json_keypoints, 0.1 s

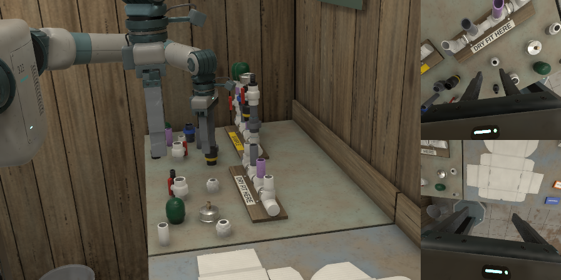R 418 -314 397, 0 0 -100, 0 -100 0, 128. L 551 248 144, 1 0 -100, -37 -93 0, 50. Base. Camera 440 -1114 682, 8 93 -36, 99 -11 -6
{"right": {"points": [418.0, -314.2, 516.7, 417.8, -240.1, 396.8, 417.7, -388.1, 396.6]}, "left": {"points": [549.8, 248.1, 264.1, 538.0, 215.5, 144.0, 563.9, 280.9, 144.3]}, "base": [0.0, 0.0, 0.000]}

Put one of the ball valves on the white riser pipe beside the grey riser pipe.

{"right": {"points": [417.9, -314.4, 516.7, 417.6, -240.2, 396.8, 417.6, -388.2, 396.6]}, "left": {"points": [477.3, 207.7, 236.3, 457.0, 178.5, 116.4, 497.4, 236.0, 116.2]}}
